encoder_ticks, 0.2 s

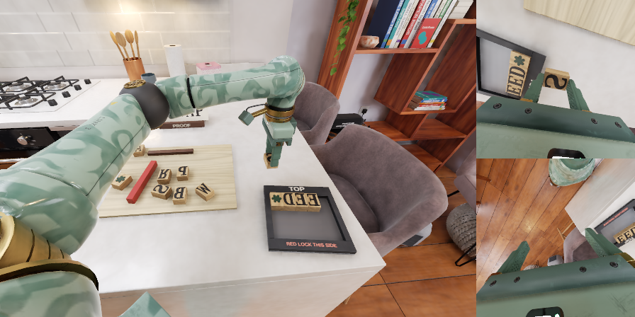R joints 125 56 -78 125 -110 138 -157, 342 -231 254, 0 0 -100, 0 100 0, 110. L joints 101 35 -85 85 131 -120 41, 553 200 101, 0 1 -100, 76 65 0, 45. Torso joints 297. Base. Head 34 39. Camera 154 48 433, 64 43 -63, 56 -83 0
3473,2687,1161,3467,797,3622,259,110,3194,2451,1085,3019,3543,687,2516,45,297,0,0,2048,2432,2495

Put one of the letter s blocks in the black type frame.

3473,2687,1161,3467,798,3621,259,110,3188,2358,1080,2995,3527,710,2529,35,297,0,0,2048,2432,2495
